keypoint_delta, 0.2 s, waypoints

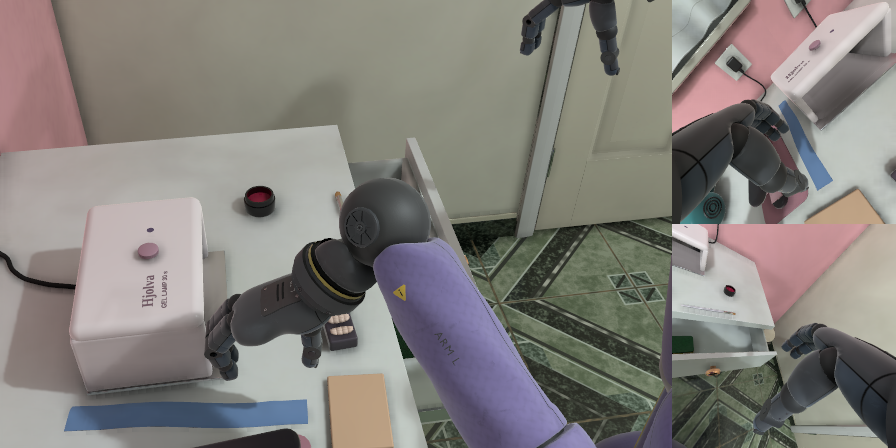R 281 428 819, 0 100 0, -81 0 59, 83, tips 17 -11 104, 26 92 107, 7 92 107. L -62 555 458, -1 100 1, 100 1 7, 60, tips 17 -3 106, 26 -78 107, 7 -78 107. Camera 1423, 0 65 76, 100 0 0

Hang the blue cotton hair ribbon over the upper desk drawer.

R500500500500500500500500500 L500512500491500499508500501t500498500i500501500m500500499
